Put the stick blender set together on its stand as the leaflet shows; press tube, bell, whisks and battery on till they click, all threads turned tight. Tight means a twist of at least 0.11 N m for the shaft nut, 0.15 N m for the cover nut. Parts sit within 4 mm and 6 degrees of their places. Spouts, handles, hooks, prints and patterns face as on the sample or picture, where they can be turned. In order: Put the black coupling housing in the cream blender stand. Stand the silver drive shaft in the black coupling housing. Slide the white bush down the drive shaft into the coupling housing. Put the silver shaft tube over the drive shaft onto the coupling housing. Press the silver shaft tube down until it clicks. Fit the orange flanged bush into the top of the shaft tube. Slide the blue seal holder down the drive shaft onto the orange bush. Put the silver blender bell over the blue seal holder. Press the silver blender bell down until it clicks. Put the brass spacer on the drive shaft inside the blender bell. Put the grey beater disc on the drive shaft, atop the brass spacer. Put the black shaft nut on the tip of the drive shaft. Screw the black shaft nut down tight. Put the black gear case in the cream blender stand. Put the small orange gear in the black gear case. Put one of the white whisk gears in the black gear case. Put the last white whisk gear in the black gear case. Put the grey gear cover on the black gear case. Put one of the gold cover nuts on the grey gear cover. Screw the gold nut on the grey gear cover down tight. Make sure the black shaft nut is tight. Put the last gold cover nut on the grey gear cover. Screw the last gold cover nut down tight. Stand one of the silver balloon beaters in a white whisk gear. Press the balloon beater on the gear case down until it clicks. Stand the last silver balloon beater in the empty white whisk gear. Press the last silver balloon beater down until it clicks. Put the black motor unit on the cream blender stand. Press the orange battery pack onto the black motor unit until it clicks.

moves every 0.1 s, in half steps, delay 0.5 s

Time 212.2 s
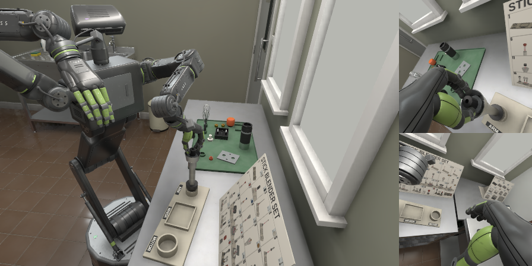C531 R432570392499600500577501436096t515488623i521606624m504606625r487607622l472604602e336524411 L495623429499600501425500434023t515471624i524433625m506433625r490460566l479461559e491558485

Lt500494498i500504499m500504499r500499500l500499500
Lt501486496i499507498m500507498r500500497l501500497
Lr500500497l501499497
L500500503500506500500t501487496i499506498r500500497l501500498
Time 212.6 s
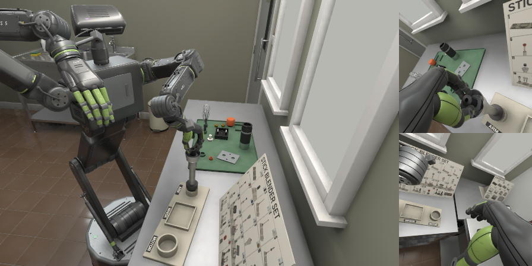C531 R432570391499600500577501436096t515488623i521606624m504606625r487607622l472604602e336524411 L495623429499600501425500434018t515468624i523435625m506435625r490460563l479461557e491558484

L500506503500518500500m499506498r500500497l500500498
L500508503499540501500l500500498
L499506504499568501500r500500497l500500498
L500506506500588500500
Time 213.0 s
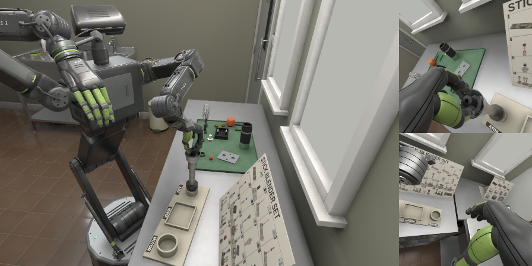C531 R432570392499600500577501436096t515488623i521606624m504606625r487607622l472604602e336524411 L495623429499600501425500434017t515468623i523436625m507436625r490460563l479460556e491558484

L500506506500594500500t499488497i500507499r500499497l500499498
L500506503500594503500e538488566
L500506503501596501500
L499506504500596500500t498488496i499507498r499499499l500499499
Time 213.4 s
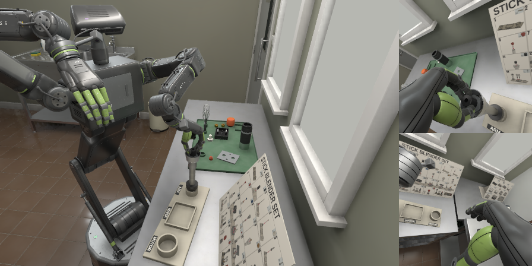C531 R432570392499600500577501436096t515488623i521606624m504606625r487607622l472604602e336524411 L495623429499600500408499460016t517468623i523436625m506437624r490460560l479460554e495556489

L497506506499596501500e541514580
L500506506500594503500
L500506506500592500500
L499506504500588500500
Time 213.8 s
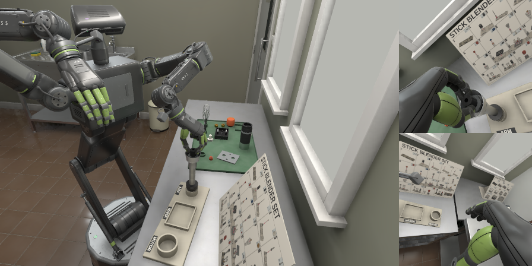C531 R432570392499600500577501436096t515488623i521606624m504606625r487607622l472604602e336524411 L495624429499600501404498528016t517468624i524436625m506437624r490459557l479459552e503553503

L499506504499582501500e519528544
L500506503499576501500
L501506504500570500500
L501506504500566500500
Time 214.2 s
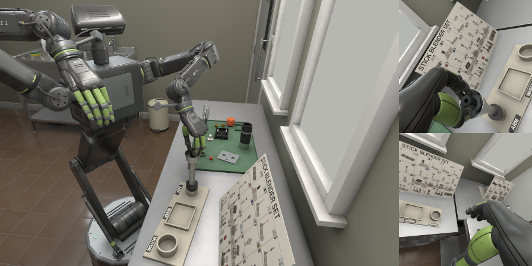C531 R432570392499600500577501436096t515488623i521606624m504606625r487607622l472604602e336524411 L495623429498600501445498583016t516468623i524436625m505437624r490458556l478458551e511557519

L500506503499568501500
L500506503500572503500
L499506504501578501500
L499506504500584500500
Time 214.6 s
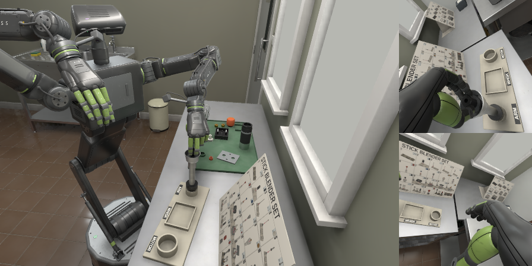C531 R432570392499600500577501436096t515488623i521606624m504606625r487607622l472604602e336524411 L495623429499600501499499600016t515468623i524436625m505437624r490458556l478458551e514563526

L499506501500590500500m501504499r500499499e487532436
L499506501501594501500
L497504503501596501500
L497504503500596500500
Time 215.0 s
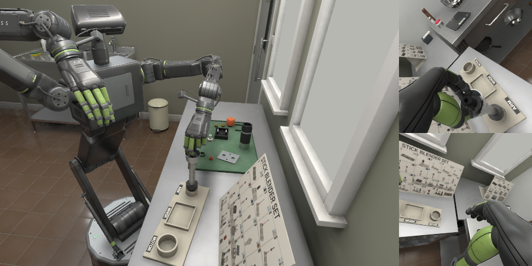C531 R432570392499600500577501436096t515488623i521606624m504606625r487607622l472604602e336524411 L495623429498600501550500587016t515468623i524436625m505437624r490458556l478458551e516574523

L499506501500594500500e449500404
L499506504500584500500
L499504504501562499500
L499504504503536500500t500493498i499504499m500503499
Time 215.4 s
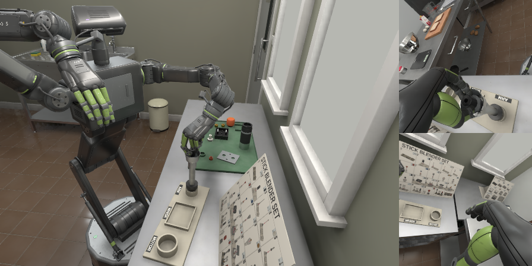C531 R432569392499600500577501436096t515488623i521606624m504606625r487607622l472604602e336525411 L495623429499600501594501535016t515468623i524436625m506436624r490457556l478458551e511580507

Lt500499500i500501500m500501500
Lt500502500i500498500m500498500
L501504504t500503500i500496500m500496500
Li500497500
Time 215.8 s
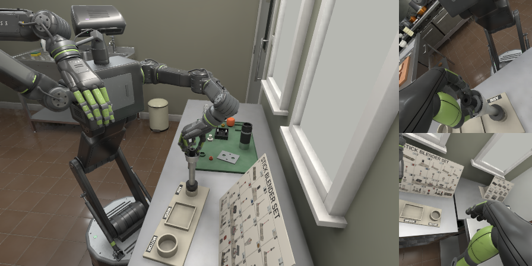C531 R432570391499600500577501436096t515488623i521606624m504606625r487607622l472604602e336524411 L495623429499600500597501477016t515468623i524436625m506436624r490457556l478458551e502579490

Lt500501500
L499494504t500501500r500501502l500501501
L499484504t500502500i500499500r500500503l500502504
L499482504r500500503
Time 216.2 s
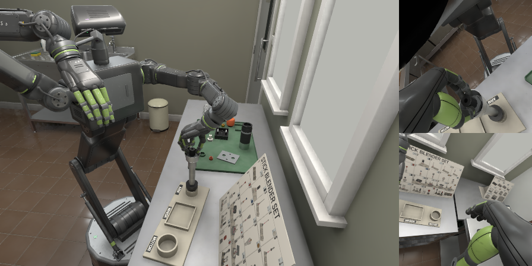C531 R432570392499600500577501436096t515488623i521606624m504606625r487607622l472604602e336524411 L495624429498600501596502471021t515470624i524434625m506435624r490457556l478458551e500579488

L500488503t500502501m500499501r500500504
Lt500502501r500500504l501500503
hold
Lr500500502l500500503
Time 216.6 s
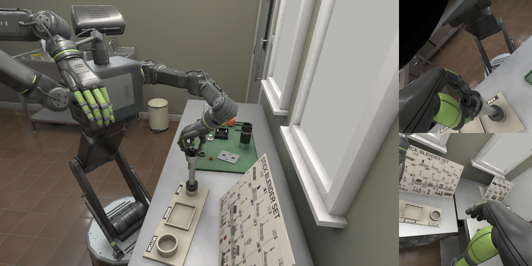C531 R432570391499600500577501436096t515488623i521606624m504606625r487607622l472604602e336524411 L495623429498600502596502471024t515472623i524433625m506433624r490458557l478459552e500579488

L499500504499494499500r500500502l500500502
L499500504499480499500
L500498506499458499500l501500501e531498539
L501498504499434499500r500501501
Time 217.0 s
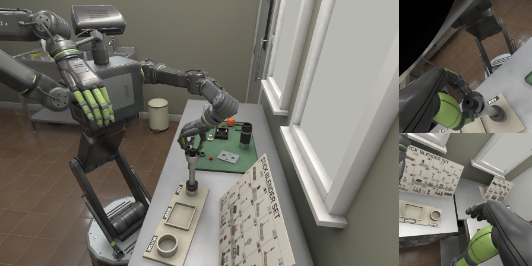C531 R432570392499600500577501436096t515488623i521606624m504606625r487607622l472604602e336524411 L495621429498600501596502471028t515475624i524432625m507432625r490458562l478460556e500578488

L501498504497418500500l501500501
L499500504499412501500r500501501e543500588
L499496504499412501500r500501501
L497496503499412501500
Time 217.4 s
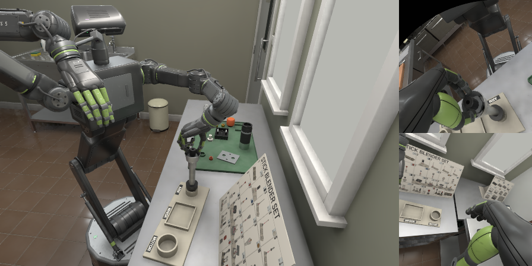C531 R432570391499600500577501436096t515488623i521606624m504606625r487607622l472604602e336524411 L495622429500600501599501487028t515475624i524432625m507432625r490458564l478460558e504578493

L497498503497414500500e519476572
L500498503497416500500
L499496501499430501500
L497498503499452501500
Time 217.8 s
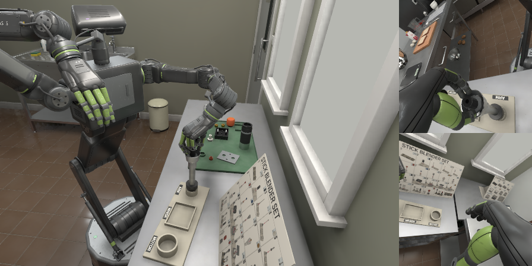C531 R432570392499600500577501436096t515488623i521606624m504606625r487607622l472604602e336524411 L495622429500600501587500549028t515475624i524432625m507432625r490459565l479460559e513578511

L497498503499470501500e497474511
hold
hold
L500498503500500500500
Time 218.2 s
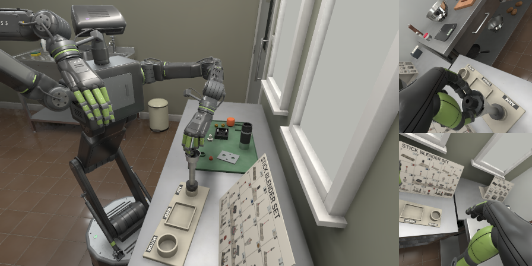C531 R432569392499600500577501436096t515488623i521606624m504606625r487607622l472604602e336524411 L495622429499600500545500590028t515475624i524432625m507432625r490460566l479460559e515572524

Lt500495500i500504500m500505500
hold
L499498501t500495500i500504500m500505500
Lt500495500i500504500m500505500
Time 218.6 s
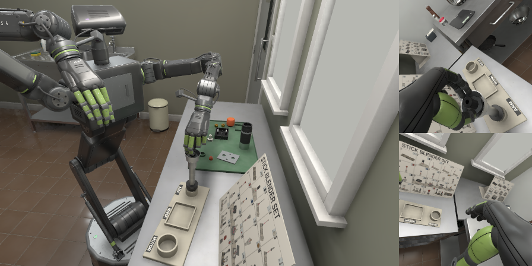C531 R432570392499600500577501436096t515488623i521606624m504606625r487607622l472604602e336524411 L495622429499600500532500595028t515475624i524432625m507432625r490460566l479460559e515568526

Lt500501500i500504500m500501500
Li500502500
Lt501489497i499503499m499505498l500500499
Lt502477493i498507498m499510496r500500497l500500497
Lt502477493i498508497
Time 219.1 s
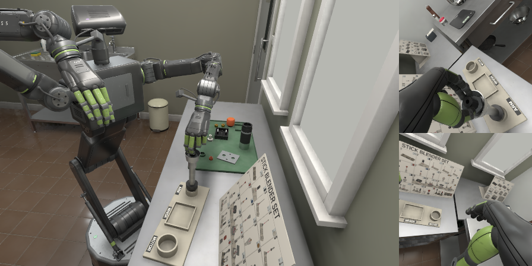C531 R432570392499600500577501436096t515488623i521606624m504606625r487607622l472604602e336524411 L495622429499600500532500595019t515471625i524436625m507436626r490460566l479460559e515568526

Li499509497m500510496r500500497
L500500503500502500500r500500497l501499498
L500506503500508500500i499510497m500511496l501499498
L500512503500514500500t501479492r500500497l501499498
L500516503501522499500t502476491i498512496m499512495r500499497l500500498
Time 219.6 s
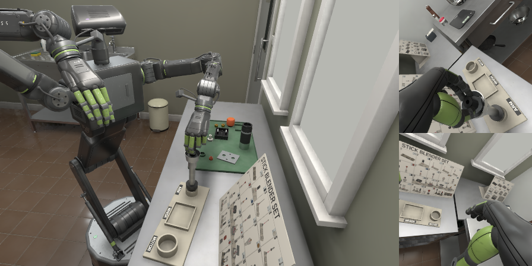C531 R432570392499600500577501436096t515488623i521606624m504606625r487607622l472604602e336524411 L495622429499600500532500595016t515469624i524437625m506438625r490460564l479460558e515568526

L499520504501530499500t502474489i497513495m499513494l500500498
L500524503503534500500t501473489i497514495r500499497l500500498
L500528503503536500500l500499498
L500532506503538500500t501473489r500499498
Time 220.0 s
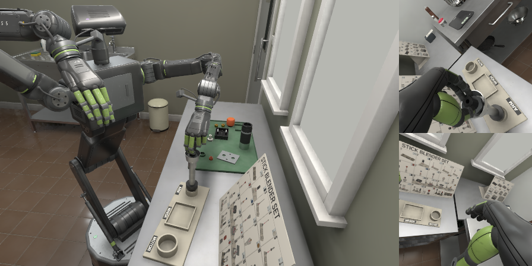C531 R432569392499600500577501436096t515488623i521606624m504606625r487607622l472604602e336524411 L495622429499600500536501593016t516468624i524437625m506438625r490460561l479460555e515570526

L500534506503538500500l500499499
L501530504504538499500
L503530506504538499500
L500528506504540499500e491516466
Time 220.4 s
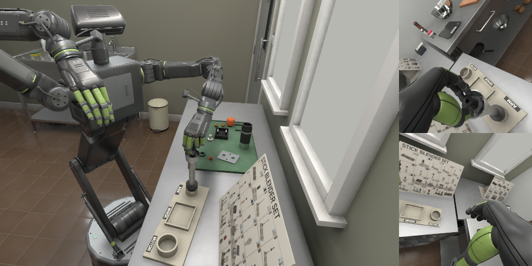C531 R432569392499600500577501436096t515488623i521606624m504606625r487607622l472604602e336524411 L495623428499600499555501583014t517468624i523437625m505440624r490459557l479459552e515575522

L501528504504538499500e490512465
L501526504504538499500e487510465
L501528504503538500500
L501526504504538499500
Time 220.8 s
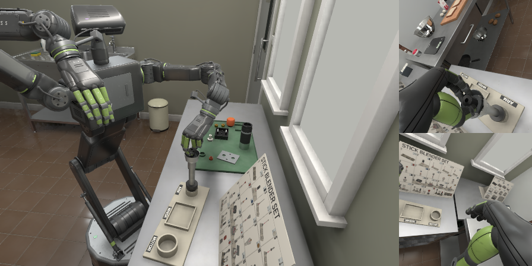C531 R432569392499600500577501436096t515488623i521606624m504606625r487607622l472604602e336524411 L495623428499600499576502565013t520467624i524437625m505441623r490458556l478458551e514579516

L501522504504538499500
L501522504503538500500
L501522504501538499500
L501522504503538497500
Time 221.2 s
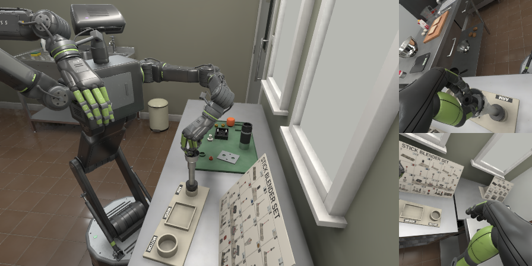C531 R432570392499600500577501436096t515488623i521606624m504606625r487607622l472604602e337525411 L495624429499600499591501542012t524466623i524436625m505443622r490458556l478458551e512580509

L501522504503538497500
L501522504501538499500e477502466
L503522506501538499500
L503522506501540499500
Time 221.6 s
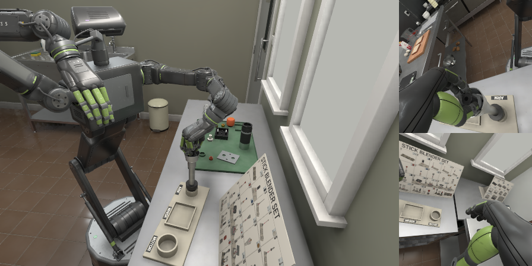C531 R432569392499600500577501436096t515488623i521606624m504606625r487607622l472604602e337525411 L495625428498600499599502515010t526465623i523436625m505445622r490458556l478458551e508581500

L501522504501532499500
L503522503501516499500
hold
L503520506
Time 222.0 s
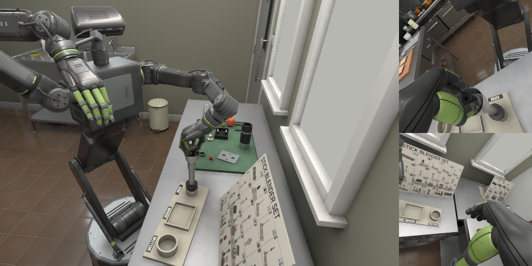C531 R432569392499600500577501436096t515488623i521606624m504606625r487607622l472604602e337524411 L495625428499600500599501488009t528465623i523436625m505446622r490458556l478458551e503580492

hold
hold
L504510504t495487496i499509498m500502500
L503500503t499499500i500501500m500501500
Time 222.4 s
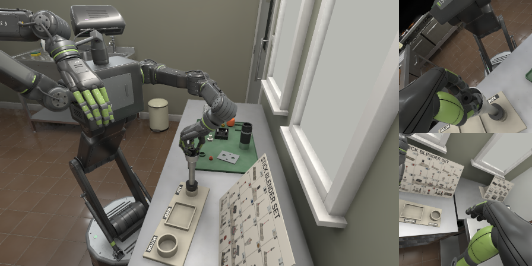C531 R432570392499600500577501436096t515488623i521606624m504606625r487607622l472604602e337524411 L495625428499600500596501470008t528464622i523435625m505447621r490458556l478458551e500580488

L501500504t500502500i500498500m500498500
Lt500504500i500496500m500496500
Lt496506500i500495499m500491501r500501502l500501501
Lt491508501i500495499m501487503r500501504l501502503
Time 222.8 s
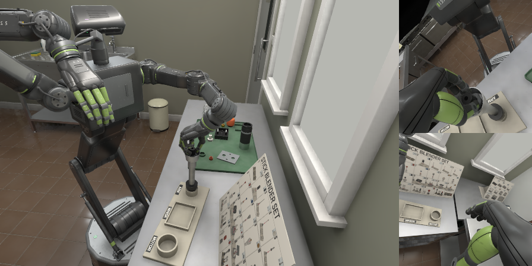C531 R432569392499600500577501436096t515488623i521606624m504606625r487607622l472604602e337524411 L495625428499600500595501470009t528465623i523435625m505447621r490458556l478458551e500580488

Lt489506502i500499500m501486504l501503504
L500494503t490505502i501500501m501493503r500501506l500501505
L500486503t490506501m501495502l500501504
L499478504t492506501r500500504l500500503
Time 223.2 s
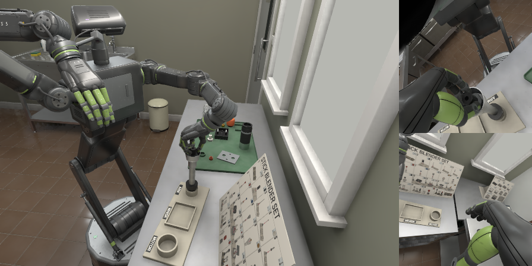C531 R432570391499600500577501436096t515488623i521606624m504606625r487607622l472604602e336524411 L495625428499600501595501470015t529468623i523432626m505444621r490458556l478458551e500580489

L499482504t497503500r500500502
Lt501499500m500501500r500500502l500500502
Lt503498500
hold
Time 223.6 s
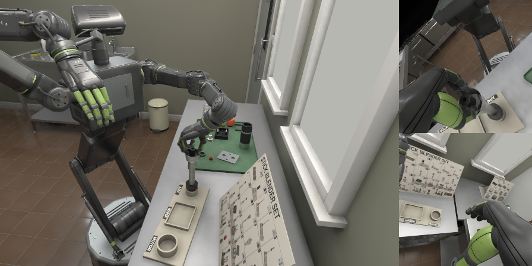C531 R432570392499600500577501436096t515488623i521606624m504606625r487607622l472604602e336524411 L495624429499600501595501470026t517473624i523431625m506432625r491460562l478461556e500579489

L500498503500498500500
L500498503500486500500
L500498503500468500500
L500498503500444500500e534496554
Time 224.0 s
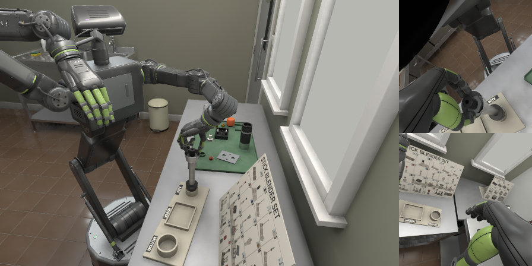C531 R432570392499600500577501436096t515488623i521606624m504606625r487607622l472604602e336524411 L495622429499600500595501470030t514476625i524431626m506431625r491460566l478461559e500578489

L500498506500422500500
L500498506500414500500
L499496504499410501500
L499498504499410501500e533490586
L500498503497412500500
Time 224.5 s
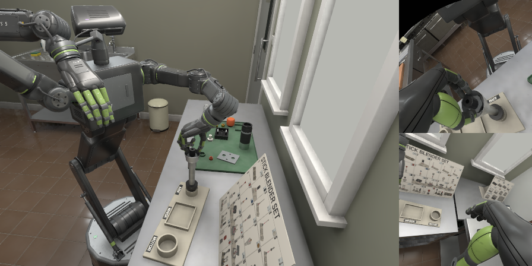C531 R432570391499600500577501436096t515488623i521606624m504606625r487607622l472604602e336525411 L495622428500600501599500487029t515475625i524431626m506431625r491460566l478461560e505578495

L499496501497414500500e514468568
L497498503499422501500
L497496503499442501500
L497498503500462500500
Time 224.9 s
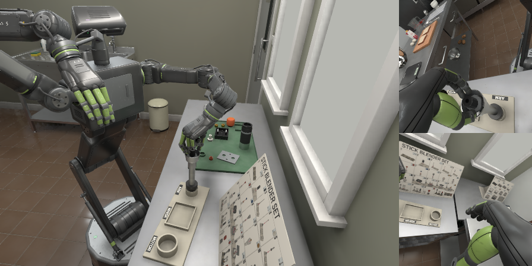C531 R432569392499600500577501436096t515488623i521606624m504606625r487607622l472604602e336524411 L495622429499600502587500550029t515475625i524431626m506431625r491460566l478461560e513577514

L499498501500482500500e497482506
hold
hold
Lt500494500i500506500m500505500
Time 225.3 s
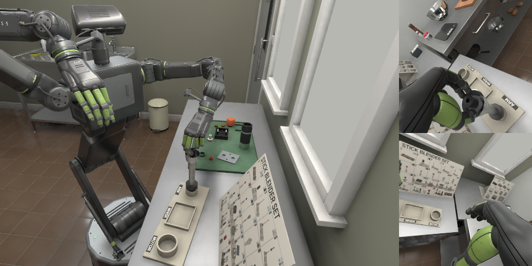C531 R432570392499600500577501436096t515488623i521606624m504606625r487607622l472604602e336524411 L495622429499600501543500590029t515475625i524431626m506431625r491460566l478461560e515570525

hold
Li500506500m500505500
Lt500495500i500506500m500505500
Lt500500499i500501500m500505500
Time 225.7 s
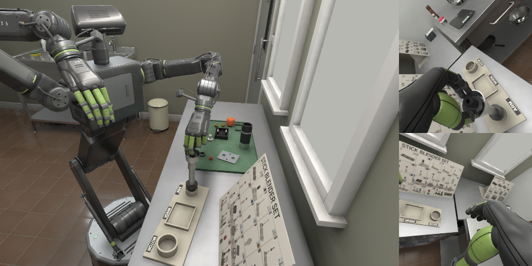C531 R432570392499600500577501436096t515488623i521606624m504606625r487607622l472604602e336524411 L495622429498600501532500595029t515475625i524431626m506431625r491460566l478461560e515568526

Lm500505500
Lt501491498i499506499m500502499
Lt502480495i498511497m500506497r499500498l501499498
L500500503t502479495r500500497
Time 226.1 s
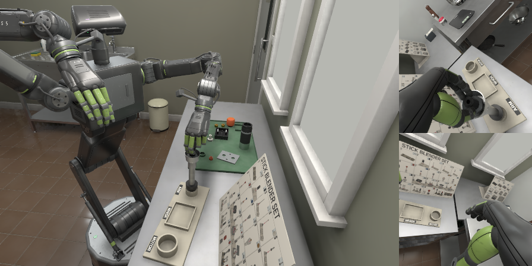C531 R432570392499600500577501436096t515488623i521606624m504606625r487607622l472604602e336524411 L495622429498600501532500595019t515471625i524436626m506437625r491460566l478461560e515568526

L500504503500504500500t502479493i498511496m499508496l501499497
L500510503500512500500t502479493i498513496r500500497
L499514504500520500500t502476491i498514495m499510495r500500497l500500498
L499518504500526500500t503474490i497515494m500511495l500500498
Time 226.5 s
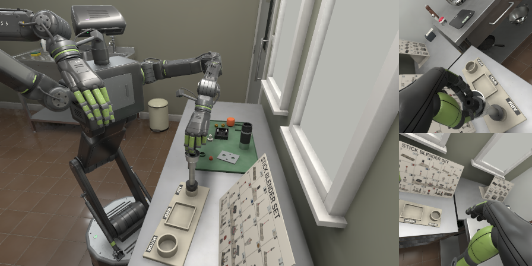C531 R432570392499600500577501436096t515488623i521606624m504606625r487607622l472604602e336524411 L495622429498600501532500595017t515470624i524438626m506439626r491460566l478461560e515568526

L500522503503532500500t503472489i496516494m500512495r500500497l500500498
L500524503503536500500m500512495l500499498
L499528504503538500500r500499497l500499498
L500532506503538500500l500499498
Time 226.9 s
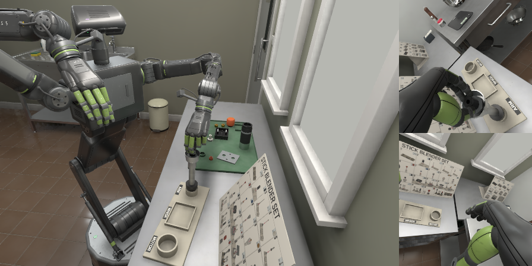C531 R432569392499600500577501436096t515488623i521606624m504606625r487607622l472604602e336524411 L495622429499600500538500593014t515468624i525438626m506439625r490460562l479460556e515570525

L500532506503540500500e496524470
L500530506504540499500r499499498l500499498e493518467
L501530504504538499500e491516466
L503530506506538500500
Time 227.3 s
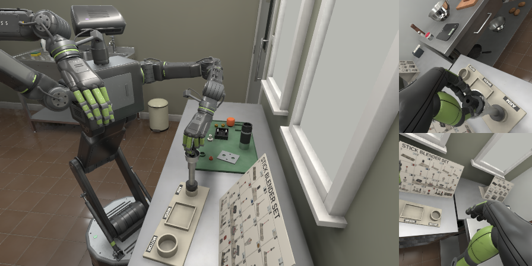C531 R432569392499600500577501436096t515488623i521606624m504606625r487607622l472604602e336524411 L495622429499600499558501581014t519467624i524437626m505440624r490460559l479459554e515575521

L500526506503538500500t495472489i498517494r500498499
L500526506503538500500
L501526504504540499500
L501526504503540497500
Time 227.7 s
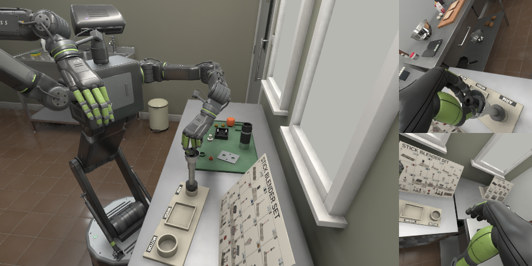C531 R432570392499600500577501436096t515488623i521606624m504606625r487607622l472604602e336524411 L495623429499600499579501562012t523468624i523437626m505443623r490459557l478458551e514578515

L501526504501538499500
L503526506503538500500
L503526506503538500500
L501526504501538499500e479504465
